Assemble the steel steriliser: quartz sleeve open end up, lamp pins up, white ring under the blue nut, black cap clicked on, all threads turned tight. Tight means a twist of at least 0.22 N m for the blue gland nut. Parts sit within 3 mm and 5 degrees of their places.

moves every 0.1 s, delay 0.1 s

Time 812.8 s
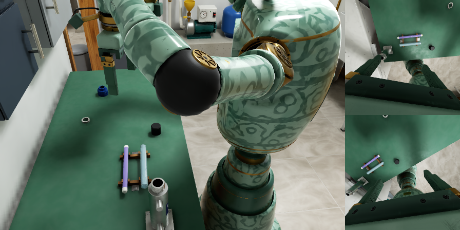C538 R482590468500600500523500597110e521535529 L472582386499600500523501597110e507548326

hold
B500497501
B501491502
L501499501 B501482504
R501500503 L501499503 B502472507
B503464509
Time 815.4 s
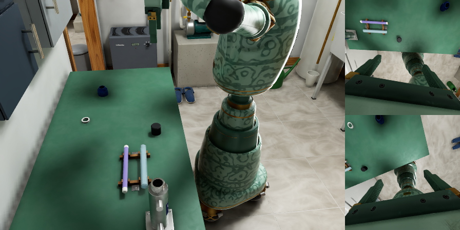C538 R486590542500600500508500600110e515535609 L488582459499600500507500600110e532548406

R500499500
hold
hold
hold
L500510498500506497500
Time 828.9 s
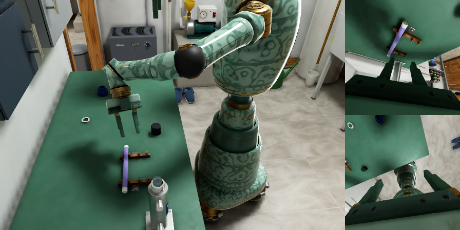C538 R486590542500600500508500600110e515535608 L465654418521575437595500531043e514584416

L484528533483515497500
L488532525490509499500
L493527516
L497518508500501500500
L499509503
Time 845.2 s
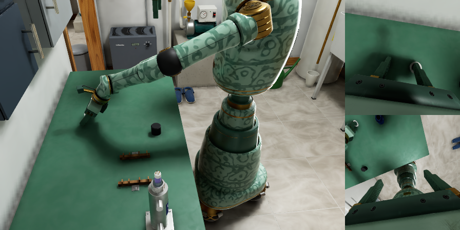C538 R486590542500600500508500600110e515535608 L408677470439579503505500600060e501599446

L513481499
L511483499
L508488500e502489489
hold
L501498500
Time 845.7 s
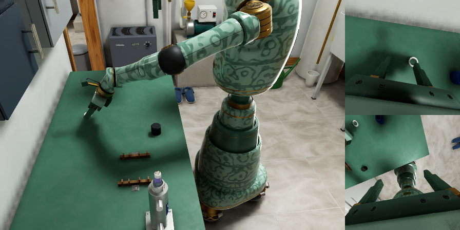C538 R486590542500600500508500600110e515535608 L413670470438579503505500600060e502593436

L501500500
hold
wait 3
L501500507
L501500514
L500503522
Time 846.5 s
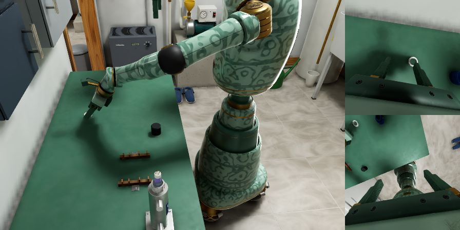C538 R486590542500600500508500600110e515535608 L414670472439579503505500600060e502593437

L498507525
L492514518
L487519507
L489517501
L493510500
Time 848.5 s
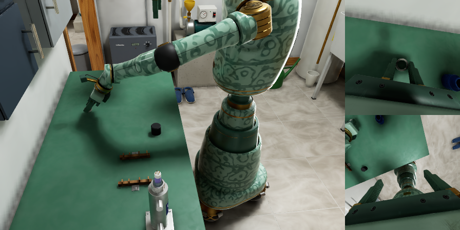C538 R486590542500600500508500600110e515535608 L410669480438579503505500600032e499595446

L540466482500500497500
L538474467500499497500
L531479454500499497500
L527481449500499497500e531481457
L527481448499499497500
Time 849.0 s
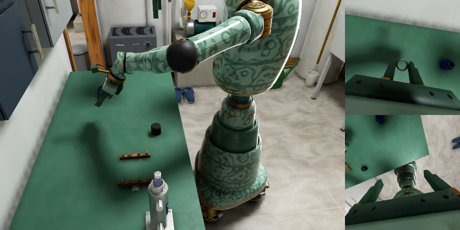C538 R486590542500600500508500600110e515535608 L429654464441581502503500600032e509583421

L528480447499499497500
L528481447500499497500
L527481447500499497500
L527480447
L527480447500499498500
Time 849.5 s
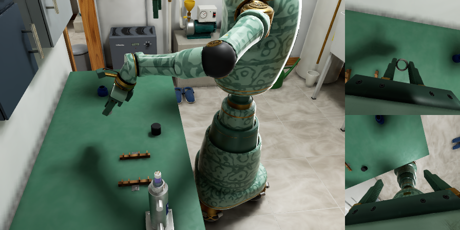C538 R486590542500600500508500600110e515535608 L444643436445584501502500600032e531576402

L527480447500499497500
L527480447500499497500
L527481448
L527481448499499498500
L527480447499499497500
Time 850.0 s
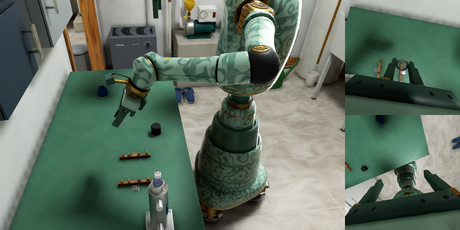C538 R486590542500600500508500600110e515535608 L459633408448585500500500600032e555575392

L527480446500499497500
L527480447500499497500e526504499
L527481448e521505500
L526483448500499498500e515504501
L523487450500499498500e508503500
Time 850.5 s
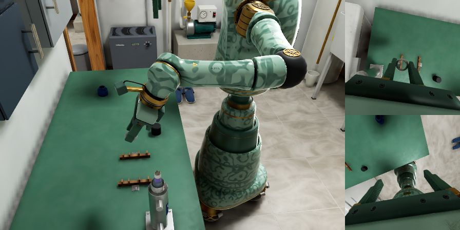C538 R486590542500600500508500600110e515535608 L474622379452588500499500600032e571577391

L521491452499499498500e503502500
L518495455499499498500
L515498459499499498500
L511500469
L507500480499499499500
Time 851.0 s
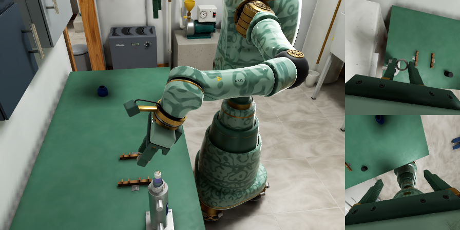C538 R486590542499600500508500600110e515535608 L484619355455590499498500600032e572577391

L503500490
L501500497
hold
hold
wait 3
L507500500
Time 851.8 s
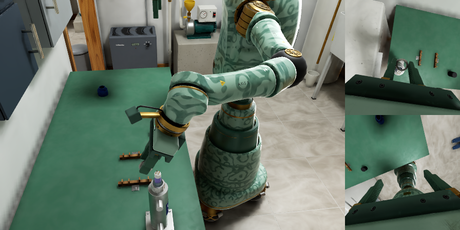C538 R486590542500600500508500600110e515535608 L485620352456590498497500600032e571576391

L514502499
L516503499
L513505500
L507508501
L502511500
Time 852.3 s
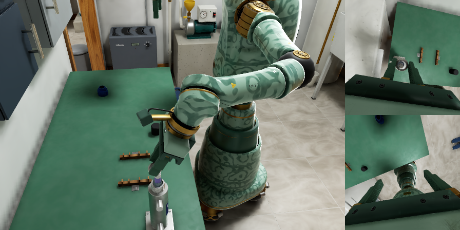C538 R486590542499600500508500600110e515535608 L491621351456590498497500600032e576578391

L500512500
L499511500
L499511500
L499509500
L500507501e500504501
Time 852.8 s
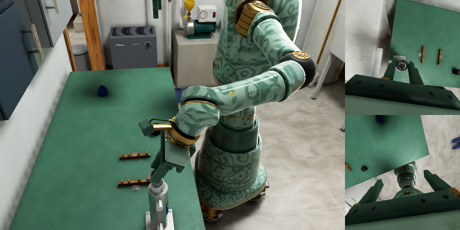C538 R486590542499600500508500600110e515535608 L491628351456590499497500600032e576578391

L500505501
L500503500
L501502500
L502502500
L502501500500500501500
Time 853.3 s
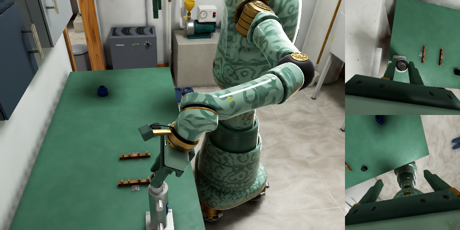C538 R486590542499600500508500600110e515535608 L491631351456590499497500600032e576579391

L502500500500500502500
L503500500500500504500
L502501500500500509500
L502501500499500512500
L501502500499500511500
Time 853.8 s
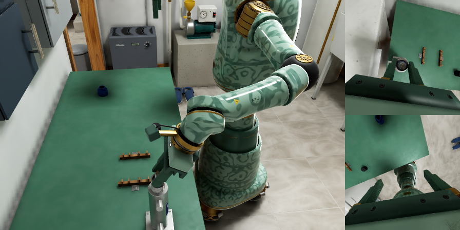C538 R486590542500600500508500600110e515535608 L492631351449586499497500600032e581581391

L500503499500500509500
L500504499500500505500
hold
hold
hold
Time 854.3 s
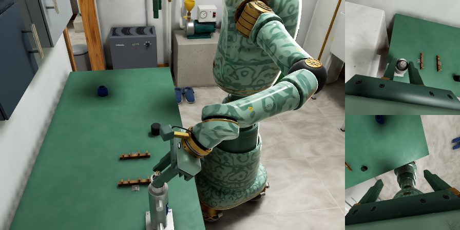C538 R486590542499600500508500600110e515535608 L492631352437578498497500600032e586584393

L500501499500500497500
L500497499500500495500
L499489500500500492500
L499482501500500490500
L499479501500500489500
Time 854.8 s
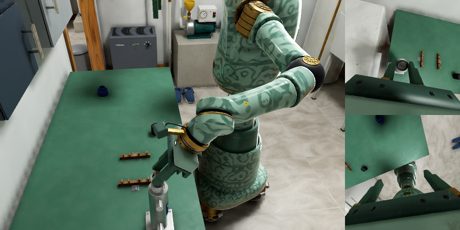C538 R486590542500600500508500600110e515535608 L492628351445583498497500600032e584582392

L498480501500500490500
L491486501500500493500
L484491500500500496500
L485495501
L490497501500500500500
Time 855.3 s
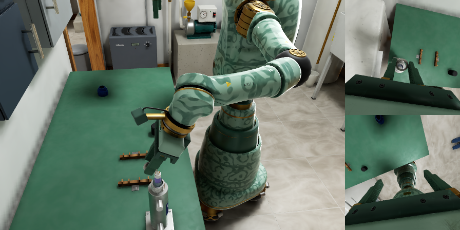C538 R486590542499600500508500600110e515535608 L487620351456590499497500600032e573577391

hold
L499499500
hold
hold
hold
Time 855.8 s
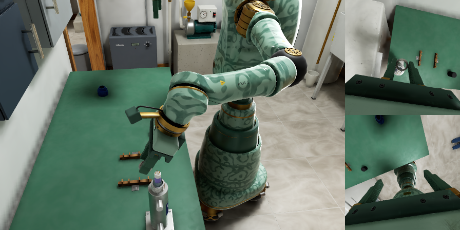C538 R486590542500600500508500600110e515535608 L485620351456590499497500600032e571576391

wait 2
L508501500
L514502499500500501500
L516503499500500502500
Re500500501 L514506500e515507501
L508509500500500501500
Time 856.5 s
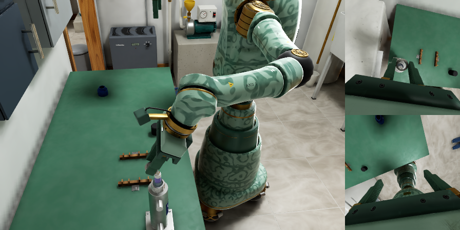C538 R486590542500600500508500600110e515535608 L490621351455589498497500600032e576577391

L502511500
L500512500
L499512500
L499511501
L499509501
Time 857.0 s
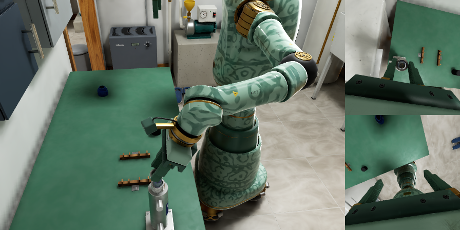C538 R486590542500600500508500600110e515535608 L492627351454589499497500600032e578579391

L499507500
L500505500
L500503500
L501502500
L502501501
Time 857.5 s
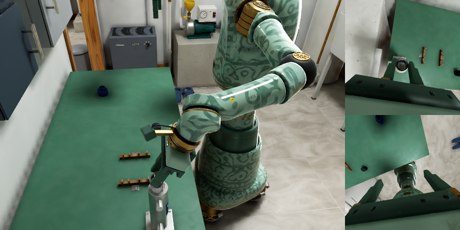C538 R486590542499600500508500600110e515535608 L491631351454589498497500600032e577579391

L503502501
L503502500500500501500
L503502499500500504500
L503502499499500508500
L503503499499500511500
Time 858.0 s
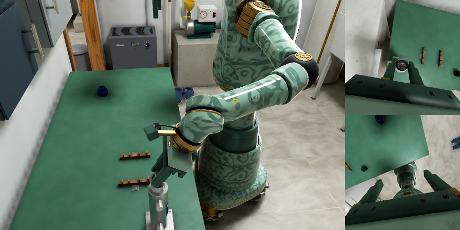C538 R486590542500600500508500600110e515535608 L492631352451587499497500600032e580579391

L502504499499500511500e516514504
L501505499500500508500e512512504
L501505499500500504500
hold
hold
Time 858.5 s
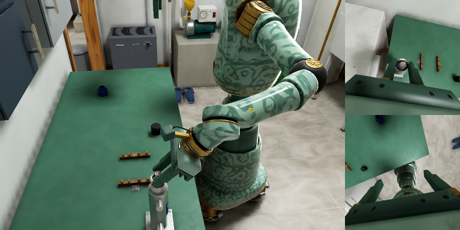C538 R487590542499600500508500600110e515535608 L492631352436577498497500600032e587584393

hold
L501502499499500497500
L501498499500500495500
L500490499500500492500
L499482500500500490500
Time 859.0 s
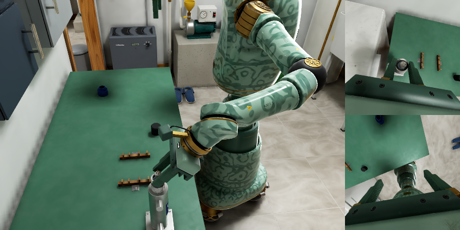C538 R486590542500600500508500600110e515535608 L492630351440580498497500600032e586583393

L499479501500500489500
L497480501500500489500
L491485501500500492500
L485491501501500495500
L485495501
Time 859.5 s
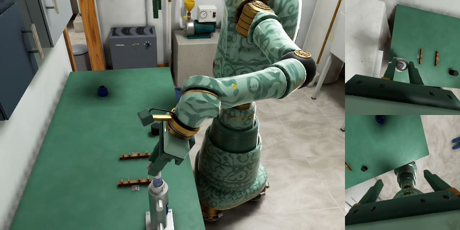C538 R486590542499600500508500600110e515535608 L489621351454589499497500600032e577577391

L490497501500500499500
L495498500
hold
hold
hold
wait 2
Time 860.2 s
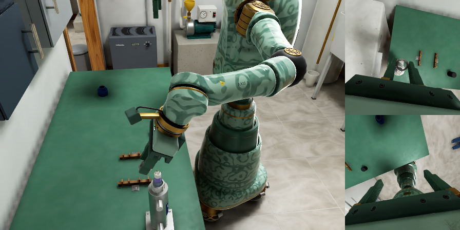C538 R486590542500600500508500600110e515535608 L485620351456590499497500600032e570576391

hold
L508500501499500501500
L514502500499500502500
L516504499500500503500
L513505500500500503500
L508508500
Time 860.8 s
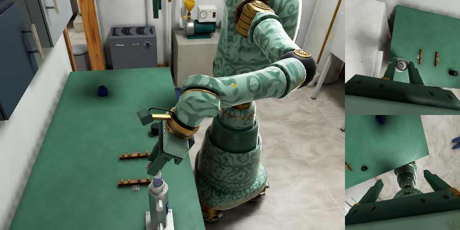C538 R486590542500600500508500600110e515535608 L491621351453588498497501600032e576577391

L503511501
L500512500
L499512500
L499511500
L500509500
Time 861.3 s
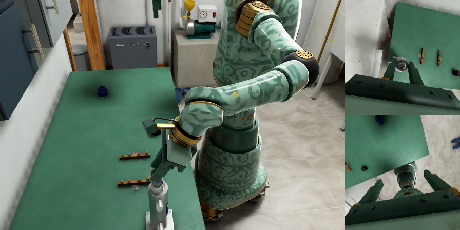C538 R486590542500600500508500600110e515535608 L491627351452588498497501600032e579578391

L500507501
L500505501e499504501
L500503500
L501502500
L502502500
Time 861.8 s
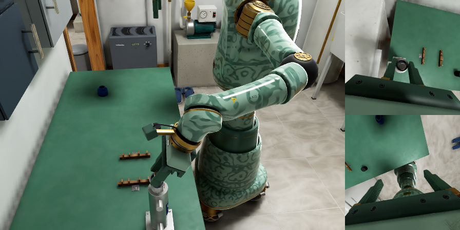C538 R486590542499600500508500600110e515535608 L491631351452588498497501600032e578579391

L502501500
L503501500500500502500
L503501500500500504500
L502501500500500508500
L501501500500500512500
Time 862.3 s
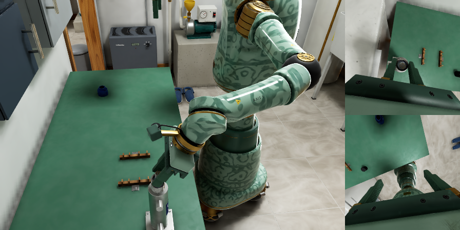C538 R486590542500600500508500600110e515535608 L492631352448586498497501600032e581580391

L500500500499500513500
L500501500499500510500
L500500500500500505500
hold
hold
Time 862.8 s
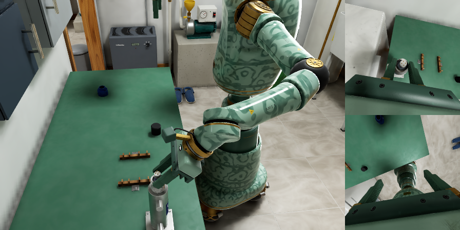C538 R486590542500600500508500600110e515535608 L492632351435576498497501600032e587584393

hold
L501502500
L501505500
hold
L500500501500500500528
hold
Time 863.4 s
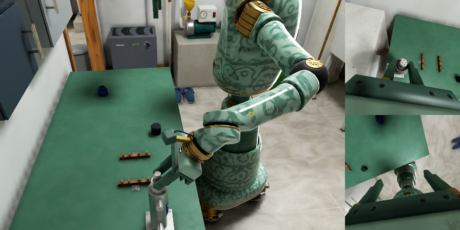C538 R486590542500600500508500600110e515535608 L492634351435576498497501600032e587584393

hold
hold
hold
hold
L508491500
L514482501500501500500
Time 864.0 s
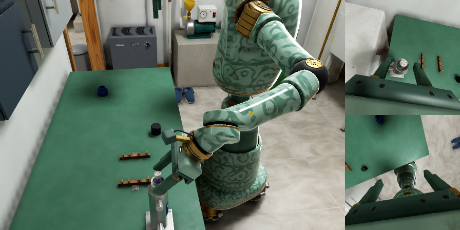C538 R486590542500600500508500600110e515535608 L492633352435576498497501600060e588584393

L517473509500506498500
L512469519500512495500e506495501
L490479532499522491500e482492495
L468493544498530488500
L460502550496534487500
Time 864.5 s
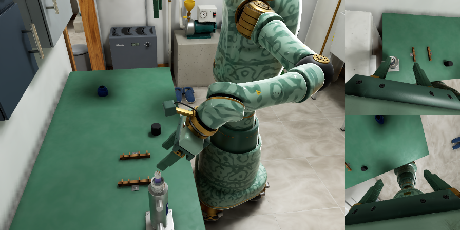C538 R487589542499600500508500600110e515535608 L494621362444582511522501598060e589581393

L464505553494536487503
L472508555492535488500
L478511557491534489500
L481513557490534491500
L482514557489534492504
